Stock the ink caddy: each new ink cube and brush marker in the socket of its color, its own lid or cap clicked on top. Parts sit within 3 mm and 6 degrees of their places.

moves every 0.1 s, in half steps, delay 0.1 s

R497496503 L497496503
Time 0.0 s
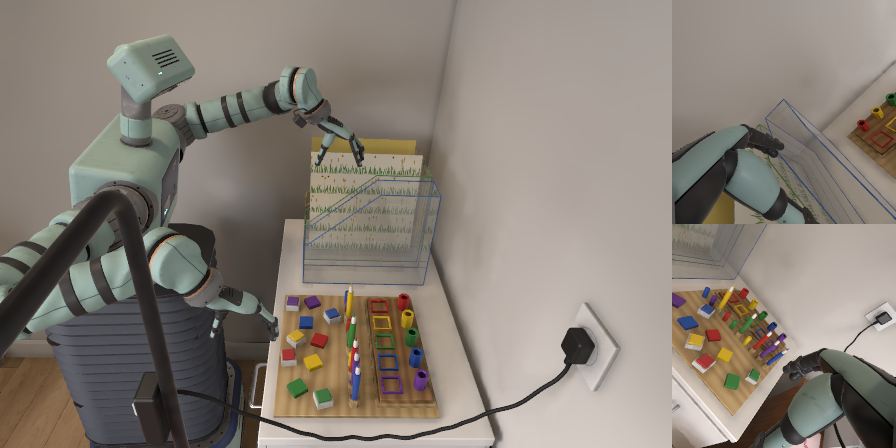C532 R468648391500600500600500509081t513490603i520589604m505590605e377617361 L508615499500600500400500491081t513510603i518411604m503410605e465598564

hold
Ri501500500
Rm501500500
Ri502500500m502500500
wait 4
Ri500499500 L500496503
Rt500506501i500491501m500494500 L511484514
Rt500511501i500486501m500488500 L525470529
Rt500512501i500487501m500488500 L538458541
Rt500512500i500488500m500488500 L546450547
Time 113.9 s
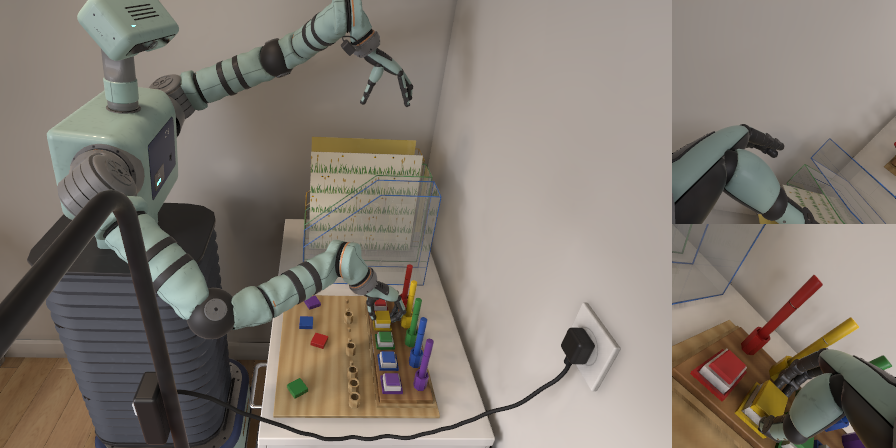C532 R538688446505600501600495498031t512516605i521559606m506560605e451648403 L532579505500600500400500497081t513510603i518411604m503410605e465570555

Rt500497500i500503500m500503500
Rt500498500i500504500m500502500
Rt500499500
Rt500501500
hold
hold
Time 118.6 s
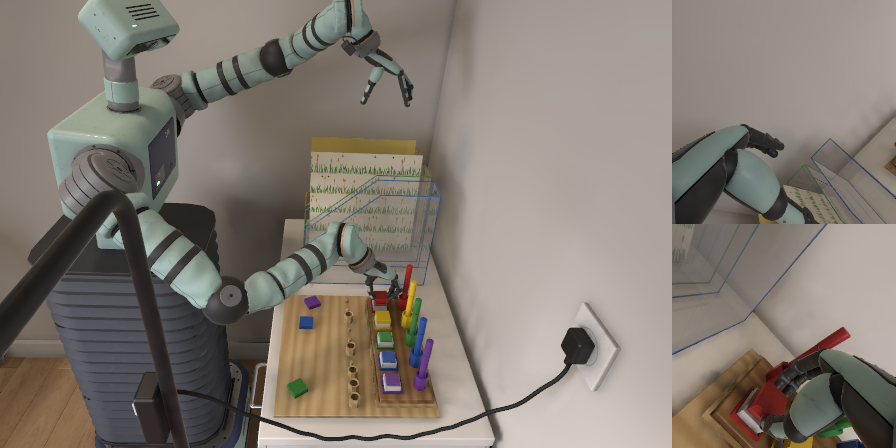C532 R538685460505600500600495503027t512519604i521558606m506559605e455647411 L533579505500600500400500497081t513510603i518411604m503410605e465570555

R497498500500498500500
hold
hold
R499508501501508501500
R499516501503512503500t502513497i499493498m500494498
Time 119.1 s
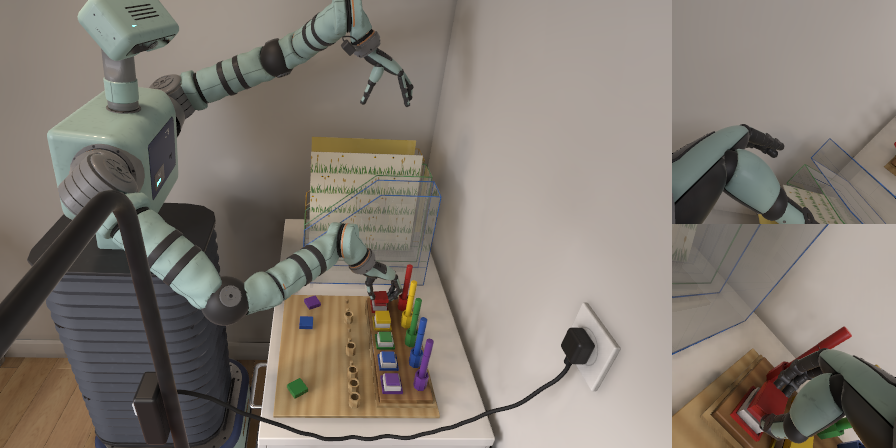C532 R538685460505600500600495503027t512519604i521558606m506559605e455647412 L533579505500600500400500497081t513510603i518411604m503410605e465570555

R496510501501508501500t501504499i500498499m500498499
Rt500499500i500501500m500501500
Rt500499500i500501500m500502500
Rt500499500i500502500m500502500
Rt500498500i500502500m500503500
Rt500497500i500503500m500503500
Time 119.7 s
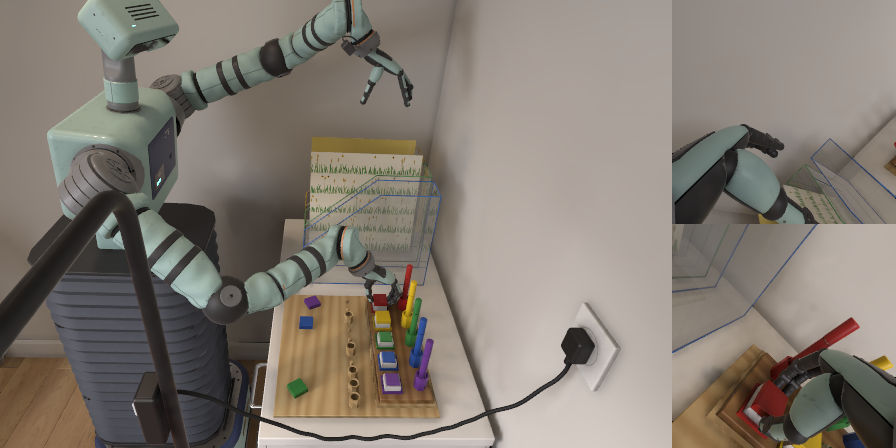C532 R537688461504600501600496498032t512516604i521560606m506562605e455648413 L532579505500600500400500497081t513510603i518411604m503410605e465570555

Ri500503500m500502500
Rt500499500i500503500
Ri499502500
hold
Rt501501500
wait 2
R494480500i500499500
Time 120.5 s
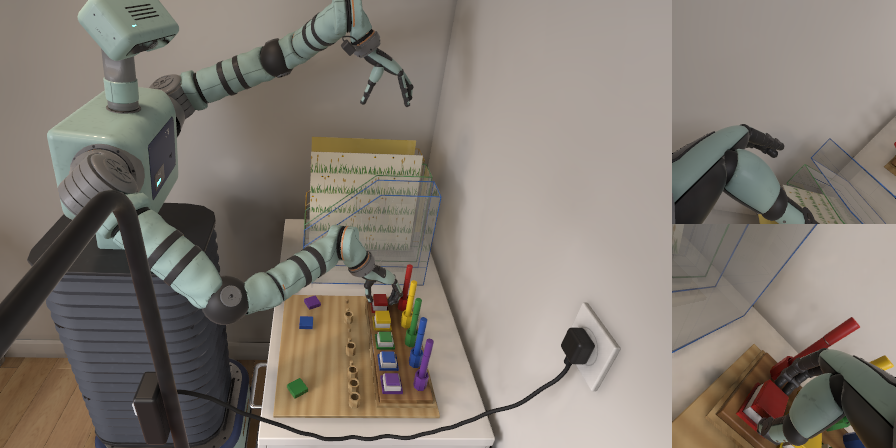C532 R537688461504600501600496498036t513515604i520564606m506564605e455648413 L532579505500600500400500497081t513510603i518411604m503410605e465570555

R483464497t500497500i500502500m500503500
R455468488
R427482479e464516451
R410496473500498500500
R401510471499496501500i500501500
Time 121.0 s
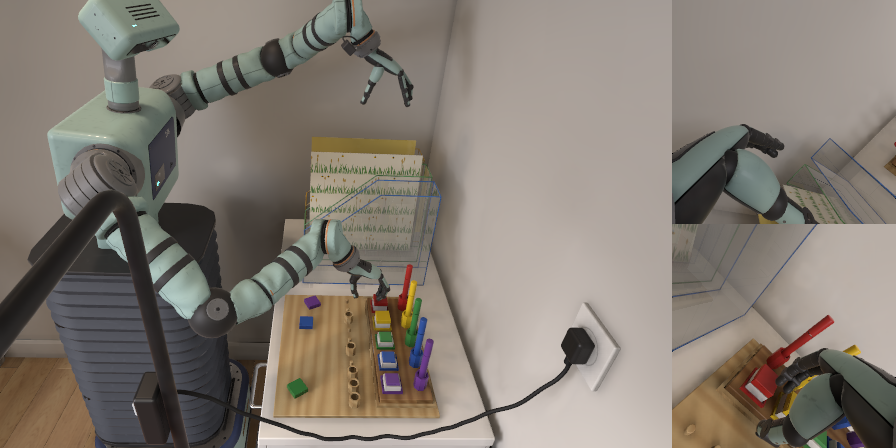C532 R523683456504600501600496498041t513512604i520566606m506567605e447651402 L532579505500600500400500497081t513510603i518411604m503410605e465569555

R397516469
R397516472499498501500
R406516475
R417514478499498501500
R439516484e458504471
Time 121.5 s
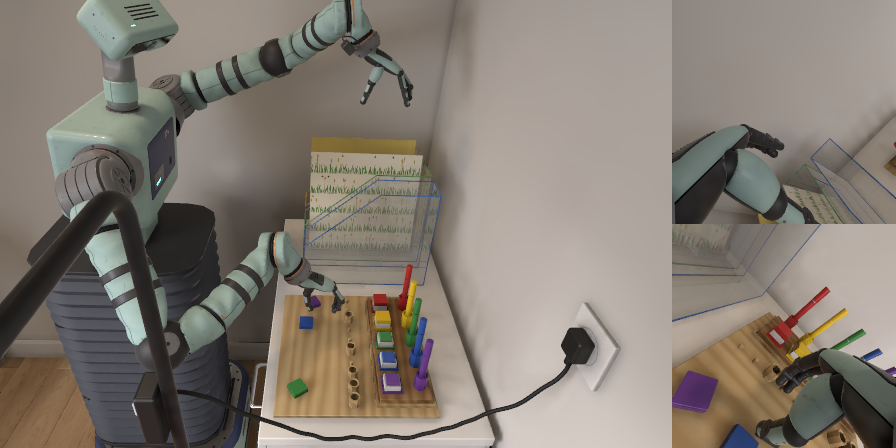C532 R497687449505600500600495501042t513512604i520566606m506567605e428657389 L532579505500600500400500497081t513510603i518411604m503410605e465570555

R463518491e475500483
R483512497
hold
hold
hold
R497510503
